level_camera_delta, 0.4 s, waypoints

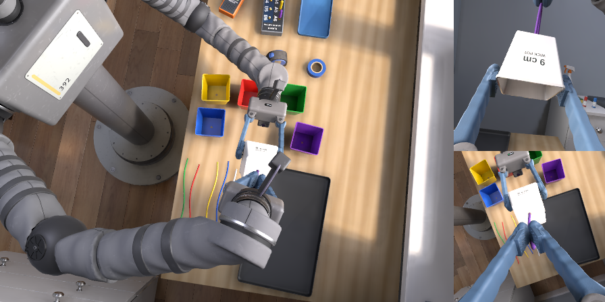R 58 737 56, 14 92 36, 93 0 -36, 0. L 78 896 132, -18 -35 -92, -98 0 19, 83. Camera 1211, 0 99 16, 100 0 0

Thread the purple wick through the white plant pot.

R500500500500500500501 L499484495500500500491
